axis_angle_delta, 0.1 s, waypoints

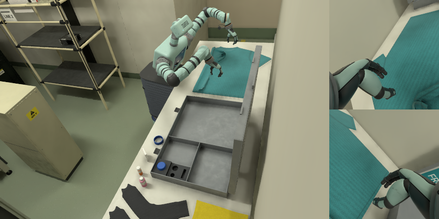R 537 -149 152, -14 -2 -99, 98 15 -14, 38, tips 12 14 104, 18 65 105, 4 65 105. L 493 302 155, -15 -3 -99, -97 17 14, 39, tips 12 -14 105, 18 -65 105, 3 -65 105. Base. Camera 1085 -1440 1173, -47 56 -68, 85 51 -17

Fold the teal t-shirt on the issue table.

right position: 0.0 0.0 0.0; rotation: -0.14 0.09 0.99 0.8; gripper: 3.9; thumb: 0.0 0.0 0.0; index: 0.0 0.0 0.0; middle: 0.0 0.0 0.0
left position: 1.5 4.4 0.5; rotation: -0.09 -0.49 0.87 7.6; gripper: 3.9; thumb: 0.0 0.0 0.0; index: 0.0 0.0 0.0; middle: 0.0 0.0 0.0
base: 0.1 0.0 0.0
